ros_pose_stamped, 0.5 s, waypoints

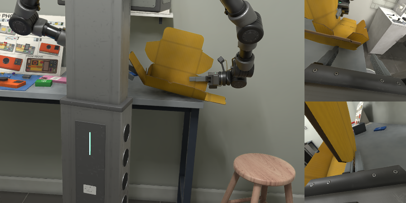R 452 -232 59, -12 99 -11, 99 11 -12, 3. L 303 2 88, 8 -89 -45, -100 -9 0, 91. Base. Camera -1236 -452 495, 92 22 -31, 25 -97 5
right_pose: {position: {x: 0.4519, y: -0.2317, z: 0.0593}, orientation: {x: -0.525, y: -0.527, z: -0.413, w: 0.526}}
right_gripper: {position: 0.0027}
left_pose: {position: {x: 0.3028, y: 0.0017, z: 0.0881}, orientation: {x: 0.626, y: -0.576, z: 0.388, w: 0.354}}
left_gripper: {position: 0.0908}
base: {forward: 0.0000, left: 0.0000, turn_left: 0.000}

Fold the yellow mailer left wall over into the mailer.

right_pose: {position: {x: 0.4458, y: -0.2248, z: 0.0466}, orientation: {x: -0.542, y: -0.583, z: -0.410, w: 0.445}}
right_gripper: {position: 0.0000}
left_pose: {position: {x: 0.2899, y: -0.0180, z: 0.0787}, orientation: {x: 0.532, y: -0.647, z: 0.464, w: 0.287}}
base: {forward: 0.0001, left: 0.0000, turn_left: 0.000}
